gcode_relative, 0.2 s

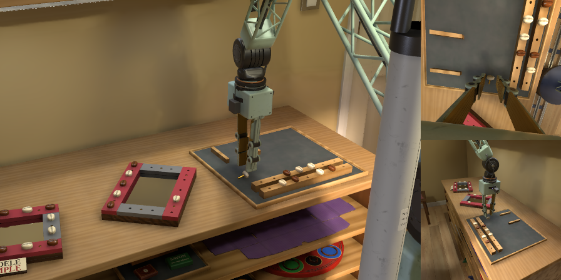R 853 -135 845, 0 0 -100, -100 -2 0, 35. Camera -496 745 1681, 79 -44 -43, -48 -88 1

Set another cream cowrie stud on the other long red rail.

G91 G1 X0.8 Y0.4 Z-5.1 A0.0 B0.1 C-1.5 S34.6
